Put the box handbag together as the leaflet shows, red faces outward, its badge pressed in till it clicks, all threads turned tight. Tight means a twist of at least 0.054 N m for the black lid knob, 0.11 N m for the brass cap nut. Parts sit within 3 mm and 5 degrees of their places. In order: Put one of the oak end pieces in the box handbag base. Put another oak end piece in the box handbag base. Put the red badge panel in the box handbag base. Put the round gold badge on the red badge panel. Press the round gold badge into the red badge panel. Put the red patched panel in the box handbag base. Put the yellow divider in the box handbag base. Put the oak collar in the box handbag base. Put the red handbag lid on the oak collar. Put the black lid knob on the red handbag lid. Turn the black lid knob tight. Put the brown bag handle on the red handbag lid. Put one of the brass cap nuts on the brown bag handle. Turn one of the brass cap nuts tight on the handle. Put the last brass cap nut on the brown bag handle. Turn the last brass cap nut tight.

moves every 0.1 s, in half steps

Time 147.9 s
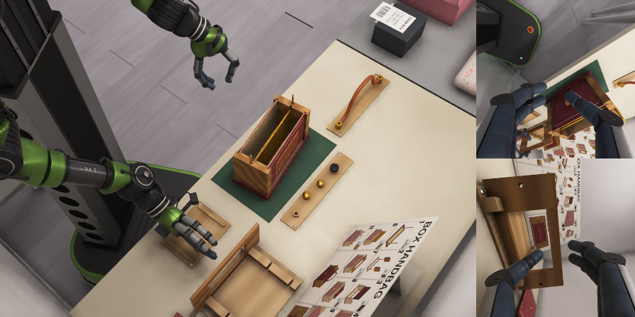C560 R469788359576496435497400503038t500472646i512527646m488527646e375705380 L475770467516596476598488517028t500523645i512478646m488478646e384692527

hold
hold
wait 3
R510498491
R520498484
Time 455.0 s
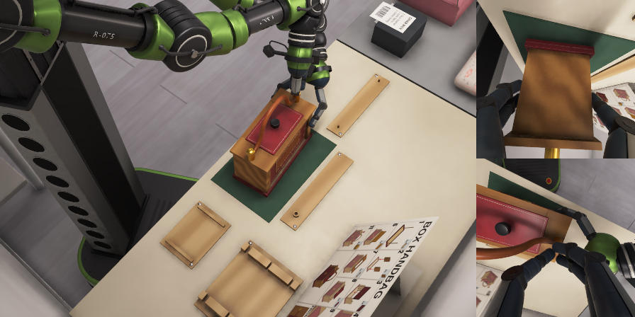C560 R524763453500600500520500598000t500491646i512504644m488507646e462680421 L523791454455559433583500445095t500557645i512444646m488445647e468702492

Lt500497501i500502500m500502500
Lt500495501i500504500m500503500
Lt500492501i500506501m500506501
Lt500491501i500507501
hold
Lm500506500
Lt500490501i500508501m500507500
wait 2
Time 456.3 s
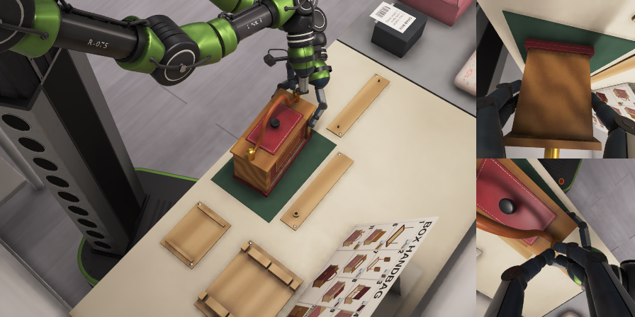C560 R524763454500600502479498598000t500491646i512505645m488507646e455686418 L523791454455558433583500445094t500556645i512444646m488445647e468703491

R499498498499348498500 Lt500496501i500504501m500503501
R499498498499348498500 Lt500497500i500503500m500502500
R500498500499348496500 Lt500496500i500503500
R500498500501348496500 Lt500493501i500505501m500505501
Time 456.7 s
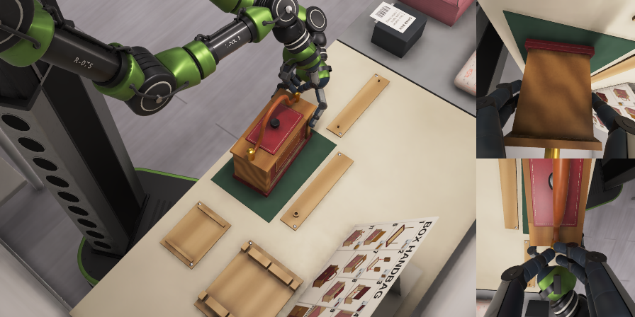C560 R524763455498600500408498539000t500491646i512505645m488507646e443697408 L523791454455558433583500445095t500557645i512444646m488445647e468702492

R501498502501352496500 Lm500504501
R501496502503360495500 Lt500496501i500503501m500502501
R501502502503394495500 Li500504500m500503500
R502512499 Lt500493500i500506500m500506500
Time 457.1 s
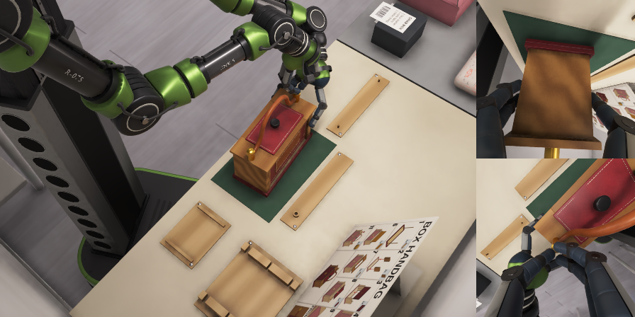C560 R525764455499600499405499468000t500491646i512505645m488507646e438701401 L523791454455559433583500445095t500557646i512444646m488445647e468702492

R500516500504504499500 Lt500488501i500509501m500508501
R499512496502562499500 Lt500489501i500508501
R496506495500606500500i500501501 Lt500492501i500506501m500505500
R498504494500632500500i500503502m500499500 Lt500494501i500505501m500504500
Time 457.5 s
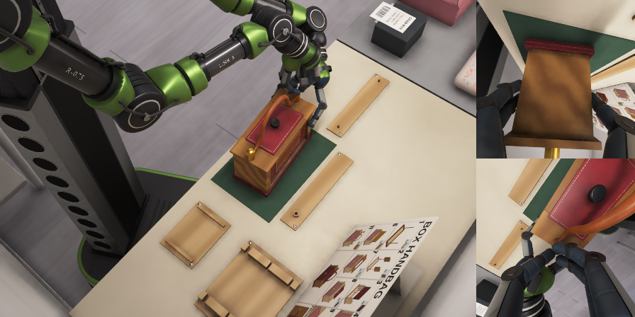C560 R525765455499600500400499490000t500491646i512503644m488507645e438701402 L523791454455559433583500445094t500556645i512445646m488445647e469702492

R498504494499646498500i500506504 Lt500494501m500503500
R498504494499654498500t500501500i500511506m500498500 Li500504500
R496504493498656499500i500513506m500496499 Li500505500m500504500
R494504493498656499500i500517506m500499499 Lt500492500i500506500m500505500
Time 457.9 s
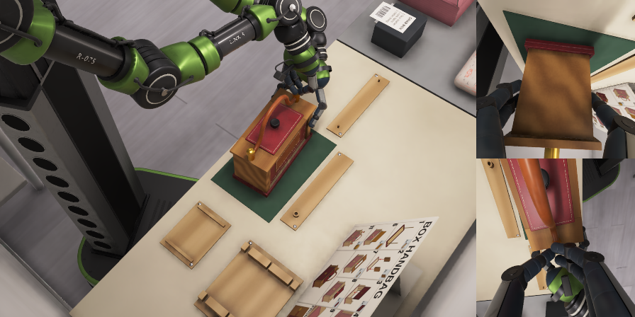C560 R525765454499600502433498574000t500491646i512502644m488505645e446695411 L523791454455559433583500445095t500556646i512444646m488445647e469702492

R492504494496656499500i500519507m500501500 Lt500492501
R491504496496656501500 Lt500494501i500505501
R491498496496634501500i500519507 Lt500496501i500504501m500504501
R493488496498588501500t500500499 Lt500497500i500503500m500503500
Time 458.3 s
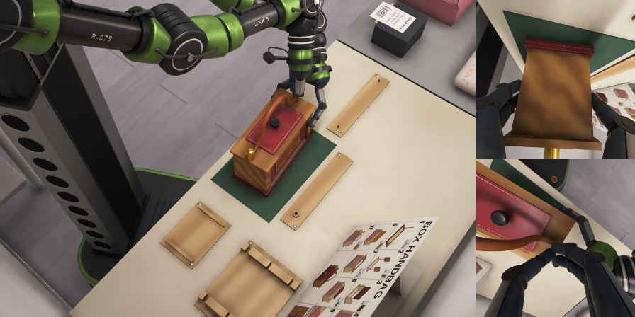C560 R524765454501600501508499600000t500491646i512504644m488506645e460682420 L523791454455559433583500445095t500556646i512444646m488444647e468702492

R495484495498522501500 Lt500496500i500504500
R497486497500450500500i500517505 Lt500493501i500506501m500505501
R498490499500396500500i500501500 Lt500494501i500505501m500504501
R498494499500364500500t500500501i500490497 Lt500496501i500504501
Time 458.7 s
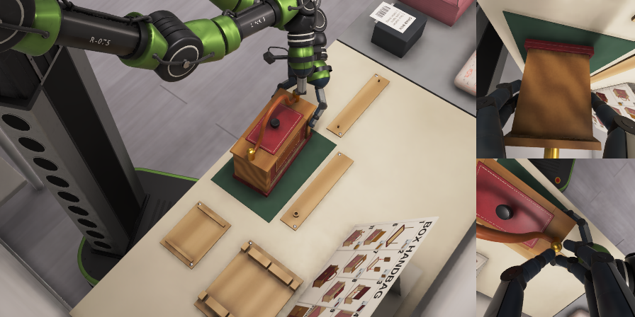C560 R524763454500600502481498598004t500491645i512519649m488506645e457685419 L523791454455559433583500445095t500556646i512444646m488444647e468703491

R499496498499352498500i500487496 Li500505500
R499498498499348498500i500490497 Lt500493500i500506500m500506500
R500498500499348496500 Lt500490501i500508501m500507501
R500498500499348496500
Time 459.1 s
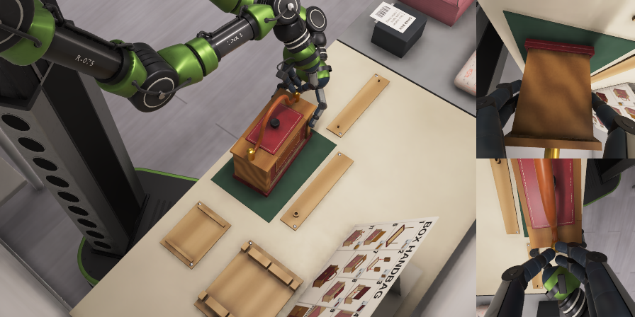C560 R525763455498600501414498550000t500491646i512507646m488506645e445696410 L523791454455558432583500445094t500556645i512444646m488445647e468702492

R501498502501350496500 Lt500493501i500506501m500505500
R501498502501356498500 Lt500494501i500505501m500504500
R501498502503370495500
R501506502503412495500
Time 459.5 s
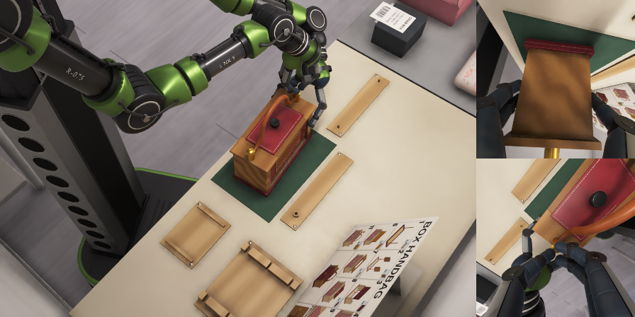C560 R525763455499600499403499474000t500491646i512507646m488506645e438701401 L523791454455559433583500445095t500556646i512444647m488445647e468702492

R500514500503462497500 Li500506500m500505500
R499514498502528499500 Lt500492501i500507501m500506501
R499510496502580499500
R496506495500620500500
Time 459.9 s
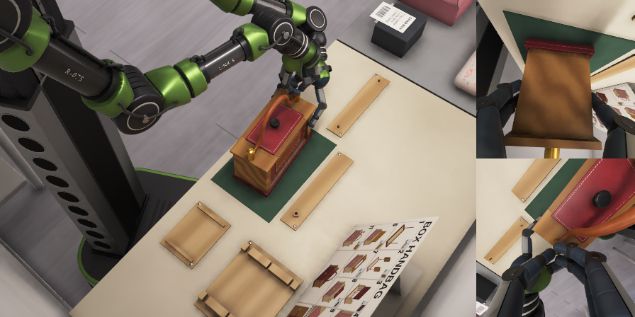C560 R525765455499600500401499488000t500491646i512504644m488506645e438701401 L523791454455559433583500445095t500556646i512444647m488445647e468702492

R498506494500640500500
R498504494499650498500i500505502 Lt500490500i500508500m500507500
R498504492499654498500t500500499i500509504m500501500
R496502493498656499500i500514506
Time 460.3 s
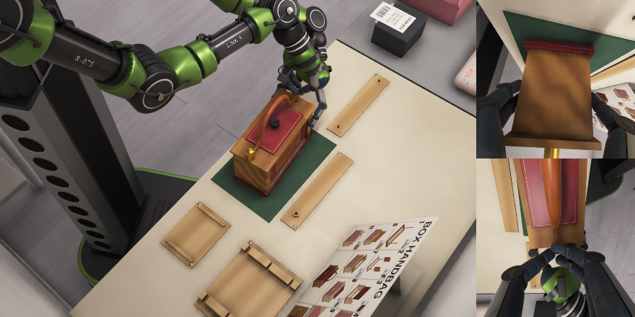C560 R525765455499600502417498556000t500491646i512502643m488506645e444696409 L523791454455558433583500445094t500556645i512444646m488445647e469702492

R494502493498656499500i500516506 Lt500493501i500506501m500505501
R492502494496656501500i500518506m500499500 Lt500495501i500505501m500504501
R490500494496652501500i500519506m500499500 Lt500497501i500504501m500503501
R490492494496618501500 Li500503500m500503500
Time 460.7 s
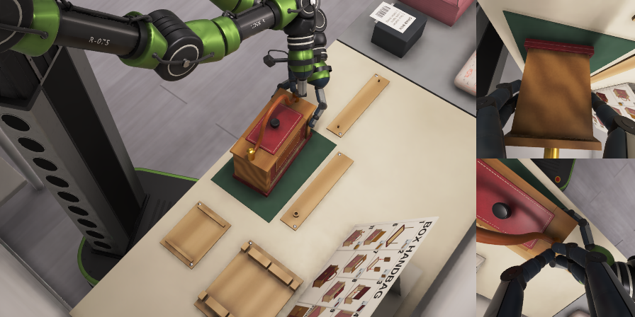C560 R524765454501600502499498600000t500491645i512505643m488506645e457684419 L523791454455559433583500445095t500556646i512444646m488444647e468702492

R493484496496568501500 Lt500495501i500505501m500504500
R495484497498492501500i500513505 Lt500492501i500508501m500507501
R497488497498426501500t500500501i500502502 Lt500491501
R498492499500378500500i500491498 Li500508501
